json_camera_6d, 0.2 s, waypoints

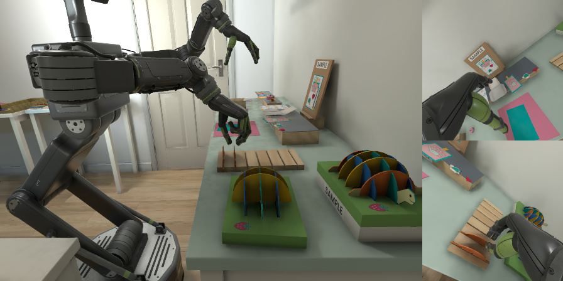R 66 -2 706, 5 94 32, 100 -3 -8, 10, tips 15 34 124, 24 59 125, 6 59 125, -10 40 66, -21 39 59. L 118 -313 964, 6 94 33, -100 4 8, 96, tips 15 12 123, 21 -106 124, 4 -106 125, -13 -107 122, -28 -104 102. Camera 312, -7 -94 -33
{"right": {"position": [0.066, -0.002, 0.706], "rotation": [0.063, -0.326, 0.943, 0.997, -0.030, -0.077], "gripper": 0.010, "thumb": [0.015, 0.034, 0.124], "index": [0.024, 0.059, 0.125], "middle": [0.006, 0.059, 0.125], "ring": [-0.010, 0.040, 0.066], "little": [-0.021, 0.039, 0.059]}, "left": {"position": [0.118, -0.313, 0.964], "rotation": [-0.065, 0.331, -0.942, -0.996, 0.038, 0.082], "gripper": 0.096, "thumb": [0.015, 0.012, 0.123], "index": [0.021, -0.106, 0.124], "middle": [0.004, -0.106, 0.125], "ring": [-0.013, -0.107, 0.122], "little": [-0.028, -0.104, 0.102]}}

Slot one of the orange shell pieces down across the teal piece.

{"right": {"position": [0.066, 0.002, 0.707], "rotation": [0.067, -0.328, 0.942, 0.996, -0.029, -0.081], "gripper": 0.010, "thumb": [0.015, 0.034, 0.124], "index": [0.024, 0.060, 0.125], "middle": [0.006, 0.059, 0.125], "ring": [-0.010, 0.040, 0.066], "little": [-0.021, 0.039, 0.059]}, "left": {"position": [0.118, -0.313, 0.964], "rotation": [-0.065, 0.331, -0.941, -0.996, 0.038, 0.082], "gripper": 0.096, "thumb": [0.015, 0.012, 0.123], "index": [0.021, -0.106, 0.124], "middle": [0.004, -0.106, 0.125], "ring": [-0.013, -0.107, 0.122], "little": [-0.028, -0.104, 0.102]}}
